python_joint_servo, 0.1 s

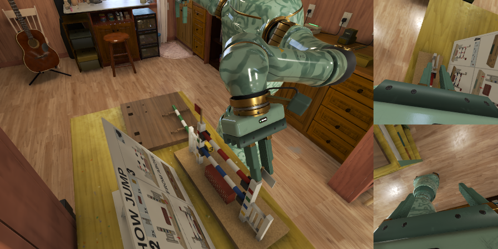R joints 124 58 -75 128 -110 139 -157, 337 -237 286, 0 0 -100, 0 -100 0, 110. L joints 120 72 -96 70 110 -133 139, 461 674 229, -8 48 -87, 98 18 1, 20. Torso joints 275. Base. Camera 675 860 559, -24 -72 -65, -95 32 -1
right.servo_j([2.173, 1.016, -1.312, 2.229, -1.923, 2.434, -2.735])
right.gripper.move(0.110)
left.servo_j([2.091, 1.264, -1.679, 1.216, 1.919, -2.321, 2.421])
left.gripper.move(0.020)
torso.move(0.275)
base.move(0.000, 0.000, 0.000)

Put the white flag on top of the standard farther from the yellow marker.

right.servo_j([2.172, 1.018, -1.313, 2.229, -1.923, 2.433, -2.736])
left.servo_j([2.125, 1.249, -1.680, 1.226, 1.971, -2.393, 2.476])
